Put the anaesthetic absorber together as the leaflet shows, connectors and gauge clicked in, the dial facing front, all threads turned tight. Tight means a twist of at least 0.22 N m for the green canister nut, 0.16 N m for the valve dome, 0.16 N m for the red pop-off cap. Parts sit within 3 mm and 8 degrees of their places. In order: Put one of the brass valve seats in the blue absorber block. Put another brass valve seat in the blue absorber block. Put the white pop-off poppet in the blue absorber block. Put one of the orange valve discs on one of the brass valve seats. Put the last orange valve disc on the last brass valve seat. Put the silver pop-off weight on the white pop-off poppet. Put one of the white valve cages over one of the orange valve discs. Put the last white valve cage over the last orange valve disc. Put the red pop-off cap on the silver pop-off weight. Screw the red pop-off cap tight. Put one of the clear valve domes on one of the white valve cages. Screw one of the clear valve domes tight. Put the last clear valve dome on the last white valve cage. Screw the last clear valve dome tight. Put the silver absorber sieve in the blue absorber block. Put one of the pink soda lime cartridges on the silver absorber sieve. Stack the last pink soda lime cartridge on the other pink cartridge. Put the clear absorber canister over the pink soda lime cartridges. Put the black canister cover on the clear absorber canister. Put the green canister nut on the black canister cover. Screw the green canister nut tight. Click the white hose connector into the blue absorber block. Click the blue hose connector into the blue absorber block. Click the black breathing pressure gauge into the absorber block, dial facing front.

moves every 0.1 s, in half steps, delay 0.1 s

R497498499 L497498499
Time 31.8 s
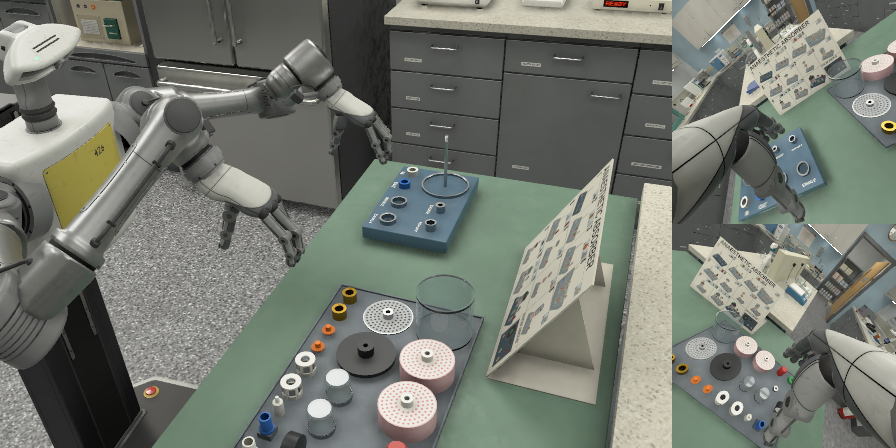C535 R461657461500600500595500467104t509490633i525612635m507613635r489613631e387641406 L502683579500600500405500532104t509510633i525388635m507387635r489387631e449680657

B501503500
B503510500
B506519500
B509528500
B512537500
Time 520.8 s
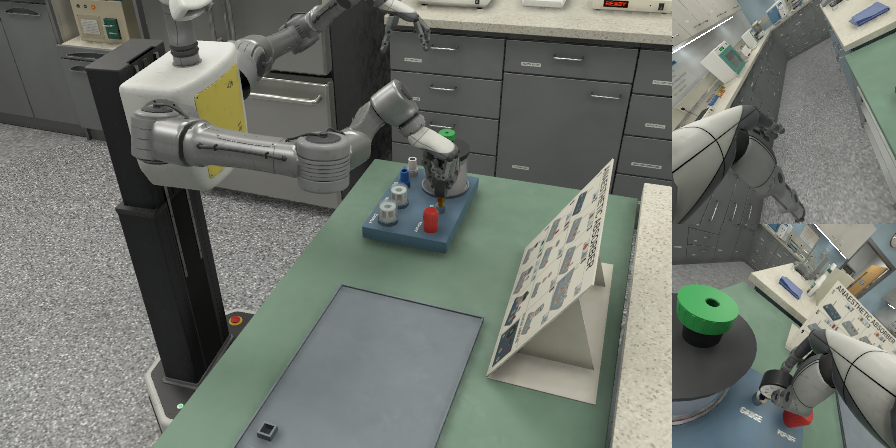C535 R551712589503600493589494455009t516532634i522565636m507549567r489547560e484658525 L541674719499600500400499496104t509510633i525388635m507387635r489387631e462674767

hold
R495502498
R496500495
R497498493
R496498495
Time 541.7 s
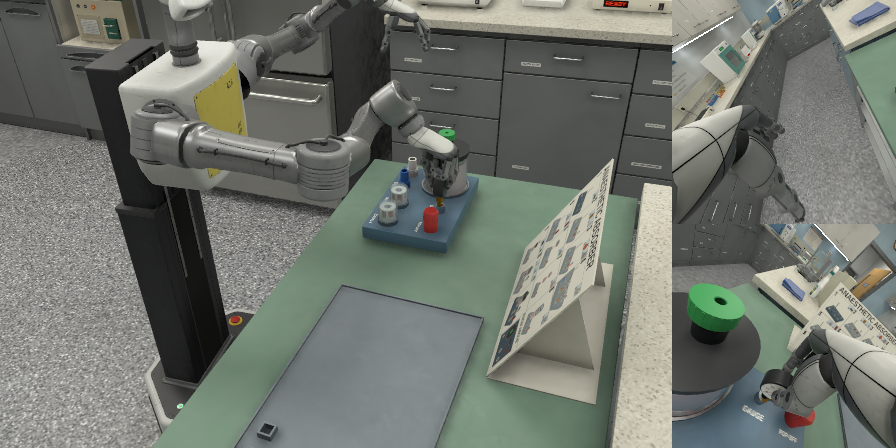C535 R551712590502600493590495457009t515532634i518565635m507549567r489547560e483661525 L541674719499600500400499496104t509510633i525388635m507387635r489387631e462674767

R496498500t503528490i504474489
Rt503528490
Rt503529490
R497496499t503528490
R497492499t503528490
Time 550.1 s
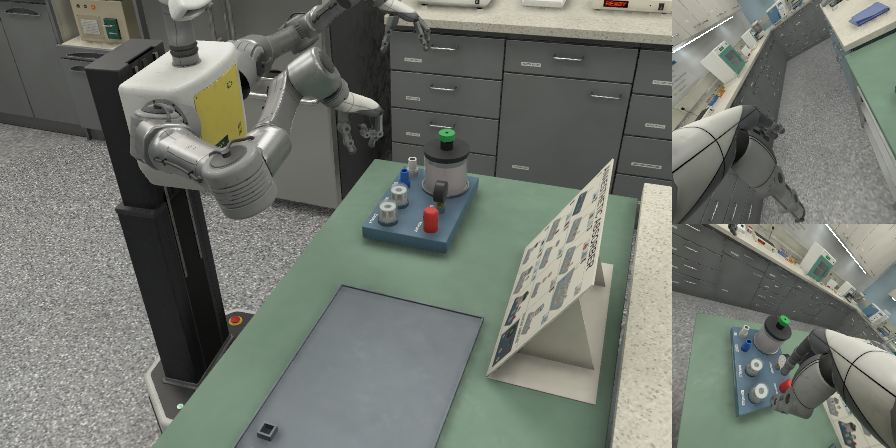C535 R504679581501600500590499544019t515527634i517576635m507547580r489544571e450642486 L541674719499600500400499496104t509510633i525388635m507387635r489387631e462674767

hold
hold
hold
hold
hold
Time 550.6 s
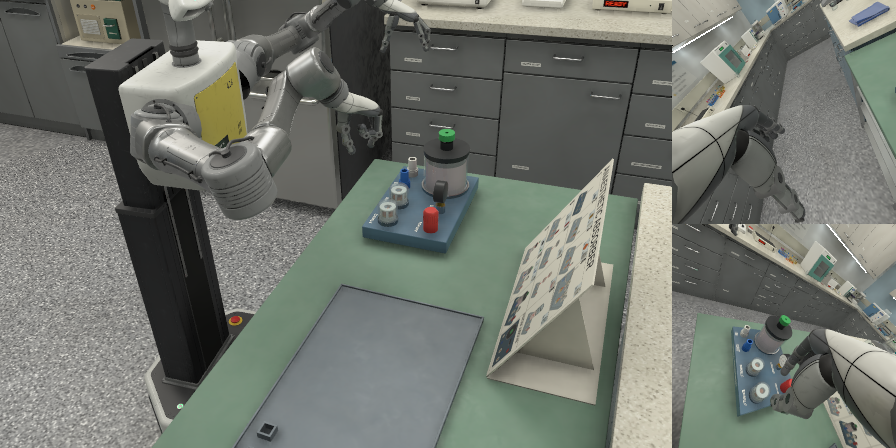C535 R504679581500600500590500543019t515527634i517576635m507547580r489544571e450642486 L541674719499600500400499496104t509510633i525388635m507387635r489387631e462674767

hold
hold
hold
hold
hold
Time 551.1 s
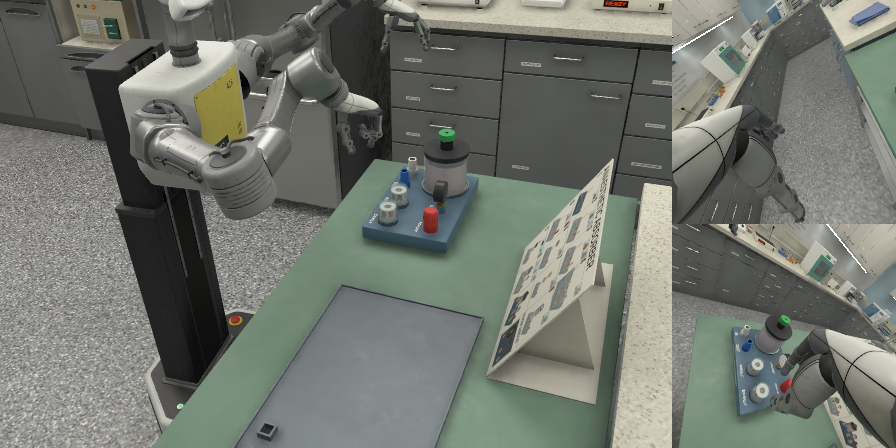C535 R504679581500600500590500543019t515527634i517576635m507547580r489544571e450642486 L541674719499600500400499496104t509510633i525388635m507387635r489387631e462674767

done
